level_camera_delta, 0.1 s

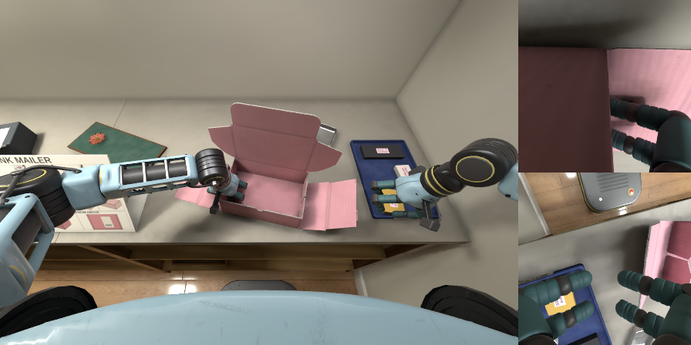R 315 495 207, -23 97 5, -95 -24 22, 23, tips 19 -19 109, 19 20 109, -19 19 109, -19 -20 109. L -96 606 308, 5 97 22, -97 0 22, 0, tips 19 7 107, 19 -6 108, -19 -5 107, -19 8 108. Base. Head 0 58. Camera 605, 0 85 53, 100 0 0

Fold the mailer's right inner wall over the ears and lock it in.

R499501501500500500499t500500500i500500500m500500500r500500500 L500509500502500500500t500491493i500514487m500514487r500486487 B500500500
